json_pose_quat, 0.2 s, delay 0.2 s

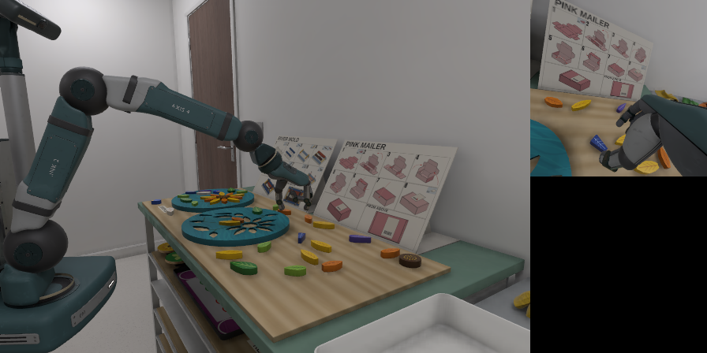R 623 212 118, 1 30 -95, 100 -7 -1, 32, tips 15 14 124, 15 79 126, 6 44 74. Base. Camera 550 -696 362, 0 98 -17, 100 0 -3
{"arm": {"position": [0.623, 0.212, 0.118], "rotation": [0.108, -0.724, -0.673, -0.105], "gripper": 0.032, "thumb": [0.015, 0.014, 0.124], "index": [0.015, 0.079, 0.126], "middle": [0.006, 0.044, 0.074]}, "base": [0.000, 0.000, 0.000]}

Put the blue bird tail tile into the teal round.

{"arm": {"position": [0.642, 0.230, 0.089], "rotation": [0.160, -0.768, -0.589, -0.192], "gripper": 0.022, "thumb": [0.015, 0.020, 0.124], "index": [0.015, 0.068, 0.125], "middle": [0.006, 0.044, 0.072]}, "base": [0.000, 0.000, -0.001]}
